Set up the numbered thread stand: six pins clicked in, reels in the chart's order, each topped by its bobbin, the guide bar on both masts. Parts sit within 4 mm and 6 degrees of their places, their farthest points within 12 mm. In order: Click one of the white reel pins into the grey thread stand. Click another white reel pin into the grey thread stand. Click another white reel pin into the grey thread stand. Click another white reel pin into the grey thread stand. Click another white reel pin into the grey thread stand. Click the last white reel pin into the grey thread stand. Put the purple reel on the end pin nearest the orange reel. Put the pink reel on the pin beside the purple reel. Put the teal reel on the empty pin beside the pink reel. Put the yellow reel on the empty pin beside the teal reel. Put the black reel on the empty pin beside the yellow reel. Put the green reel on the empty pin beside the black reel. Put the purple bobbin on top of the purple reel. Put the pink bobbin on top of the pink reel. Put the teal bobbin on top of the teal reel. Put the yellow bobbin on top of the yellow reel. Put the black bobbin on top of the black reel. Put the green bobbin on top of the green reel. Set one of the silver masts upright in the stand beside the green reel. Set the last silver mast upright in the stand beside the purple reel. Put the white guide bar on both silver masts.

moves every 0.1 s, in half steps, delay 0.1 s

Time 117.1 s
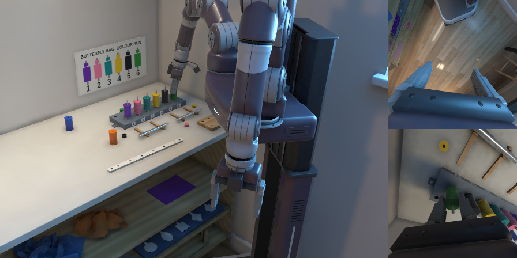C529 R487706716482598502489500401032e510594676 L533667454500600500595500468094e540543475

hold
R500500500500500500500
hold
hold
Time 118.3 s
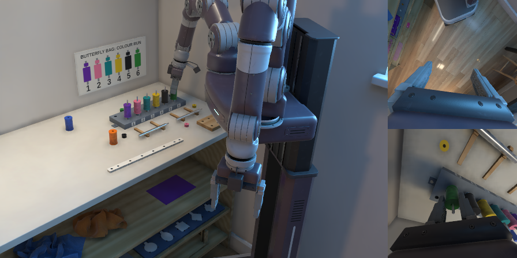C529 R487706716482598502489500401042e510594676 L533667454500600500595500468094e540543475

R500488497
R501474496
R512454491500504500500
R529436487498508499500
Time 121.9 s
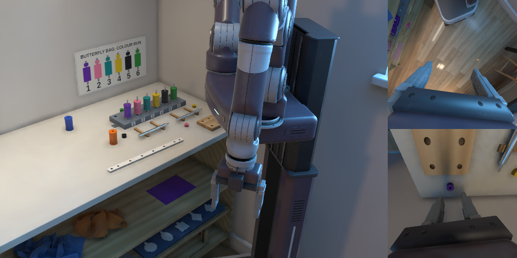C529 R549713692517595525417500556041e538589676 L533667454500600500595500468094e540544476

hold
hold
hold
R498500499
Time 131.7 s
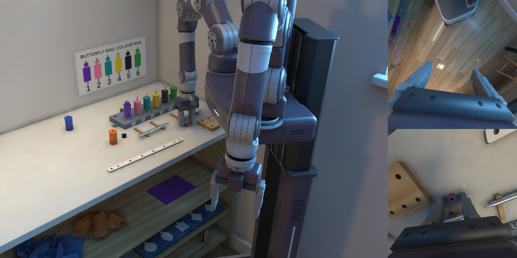C529 R503723665500600500412500453040e502595666 L533667454500600500595500468094e540544476

hold
R501498498500500500473
hold
hold
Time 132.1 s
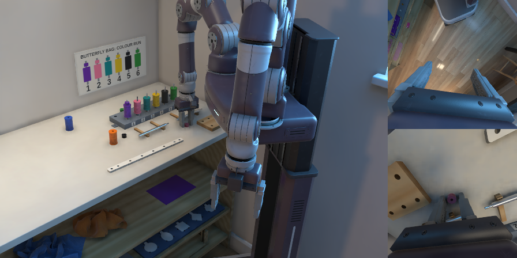C529 R503723665500600500412500453020e502596666 L533667454500600500595500468094e540544476

hold
R500498500
R497484500500500500492
R492468501500498500500
R468450506500490500500
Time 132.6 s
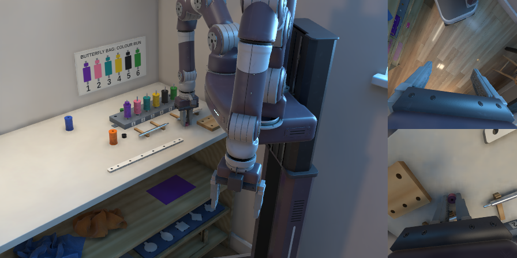C529 R502721665500600500412500452020e502595665 L533667454500600500595500468094e540544476

R445438511500482500500
R425436514499480502500
R417438518499480502500
R413440520500480500500
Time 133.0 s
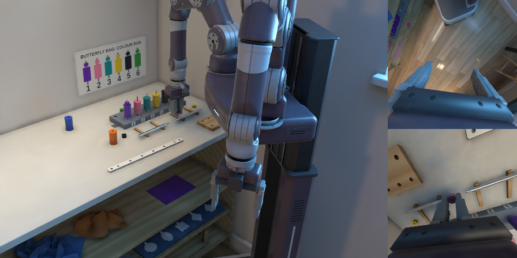C529 R490709667500600500418500442020e496583661 L533667454500600500595500468094e540544476

R410442521500480500500
R411442519500482500500
R411442519499484502500
R414444519499486502500
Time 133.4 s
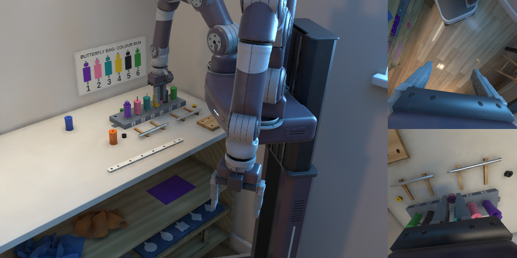C529 R471696672500600501427501431020e489575654 L532667454500600500595500468094e540544476

R414446519500486500500
R414454519500488500500
R420468518499488502500
R447494511
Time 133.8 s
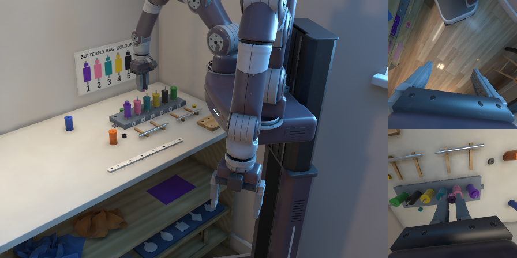C529 R453686676501600500434501425020e484572650 L532667454500600500595500468094e540544476

R479516505
R497518500
hold
hold
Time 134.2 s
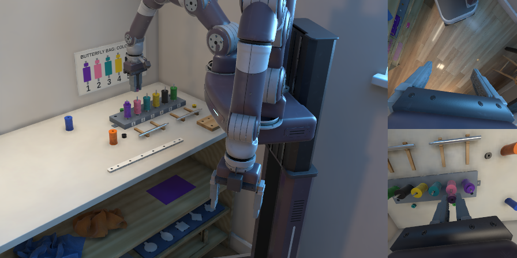C529 R448688677500600500436500423020e480576650 L532667454500600500595500468094e540544476

hold
R502498501
R502500501
R503512502
R503526502
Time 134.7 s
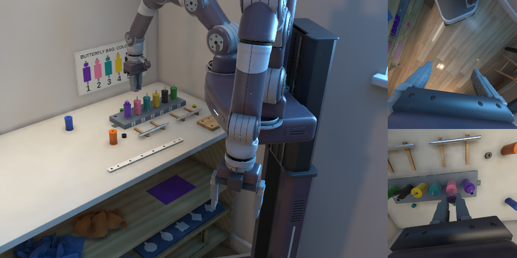C529 R448688678500600500436500423020e480576650 L532667454500600500595500468094e540544476

R503532502
R504530501
R503528500
R503528500
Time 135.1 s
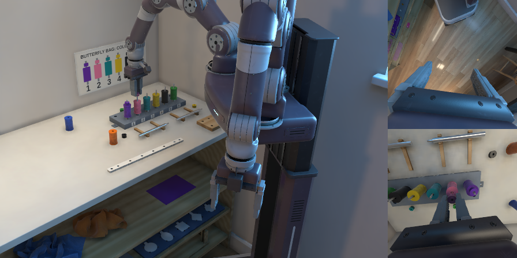C529 R448695678500600500436500423020e479581652 L532667454500600500595500468094e540544476

R503526500
R501520498
R501512498
hold
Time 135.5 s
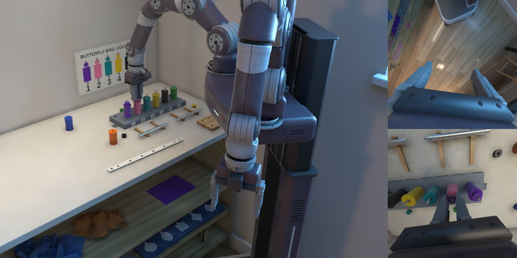C529 R448700678500600500436500423020e478585653 L532667454500600500595500468094e540544476

hold
hold
R500500500
hold
hold
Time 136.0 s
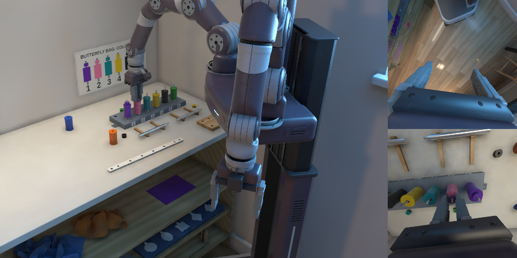C529 R448700678500600500436500423020e478586653 L533667454500600500595500468094e540544476

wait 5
R500498500500500500510
hold
hold
R503490500
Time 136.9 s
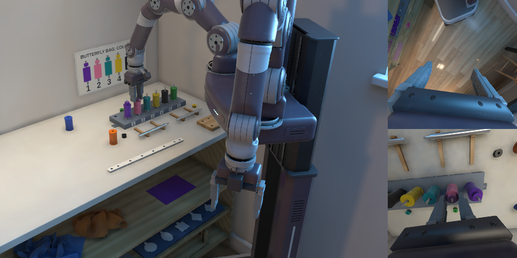C529 R448700678500600500436500423030e478586653 L532667454500600500595500468094e540544476

R504476498
R509456512500502500500
R515442533500508500500
R520456557503518502503
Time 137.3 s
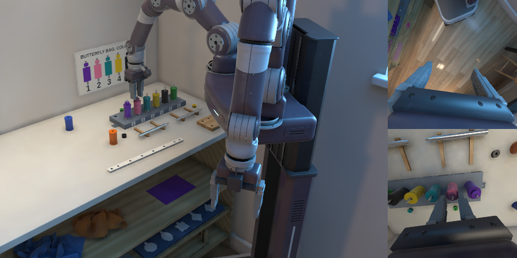C529 R448696679500600500435500424030e479582653 L532667454500600500595500468094e540544476

R524488575508528506500
R529516589511532505500
R531528597511532505500
R533534601511532505500
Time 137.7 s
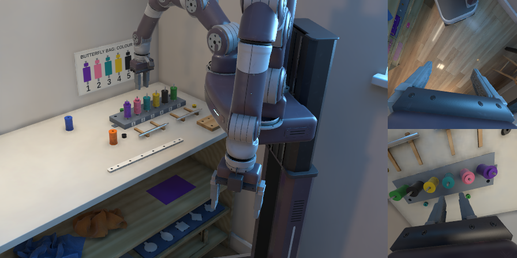C529 R453692694497600505423501437033e485581659 L533667454500600500595500468094e540544476

R534534602512532507500
R535536598512532507500
R533538596514532508500
R529546589512526507500
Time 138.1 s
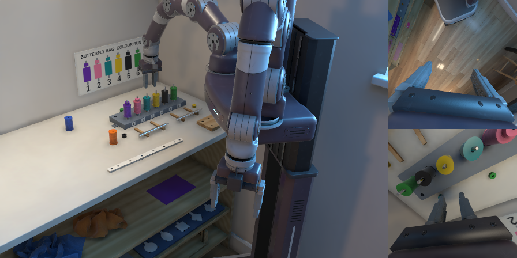C529 R460700715495599513410501456033e490593668 L532667454500600500595500468094e540544476

R528556577509520504500
R521554555506512502500
R510546530504506501500
R503528512
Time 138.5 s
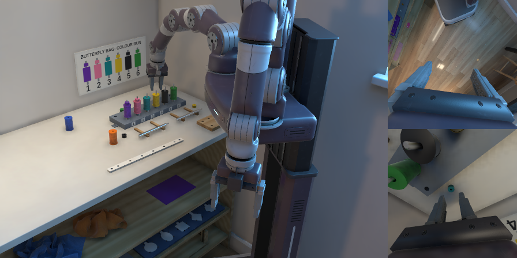C529 R465711732494598519404500471033e495610674 L533667455500600500595500468094e540544476

hold
hold
hold
R501500498
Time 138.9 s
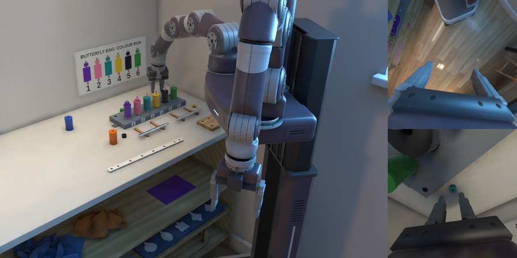C529 R466714733494598520404500472033e496615674 L532667454500600500595500468094e540544476

R500508497
R498518496
R496528495
R498532496
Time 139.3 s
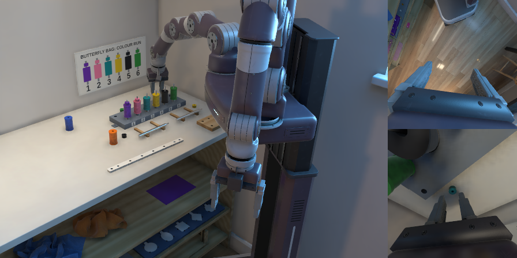C529 R466717733495598520404500472033e495618674 L533667454500600500595500468094e540544476

R498526499
R498518499
R501508498
R501502498
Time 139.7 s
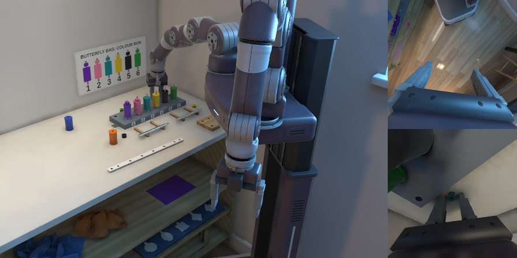C529 R465723733495598520404501472033e496625673 L532667455500600500595500468094e540544476

hold
R501498498500500500481
hold
hold
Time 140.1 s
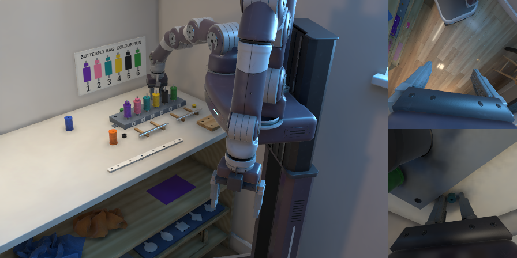C529 R465723733495598520404500472028e496626672 L533667454500600500595500468094e540544476

hold
R501494498
R501482496500500500493
R498466489500498500500
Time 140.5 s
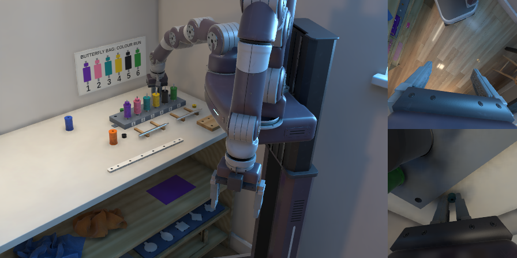C529 R465722733494598520404500472019e496625673 L532667455500600500595500468094e540544476

R494444468500494500500
R491428444500488500500
R490422426498480499500
R488426415497476500500
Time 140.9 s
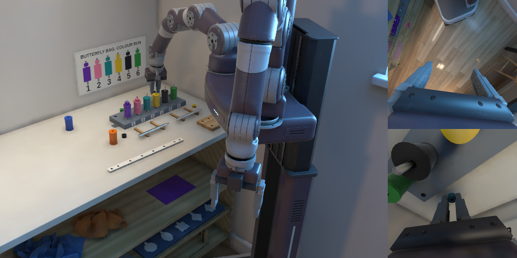C529 R463711725493598521406500465019e493608672 L532667455500600500595500468094e540544476

R487428413497474500500
R487430413498474499500
R487432413497474498500
R487432413498474499500
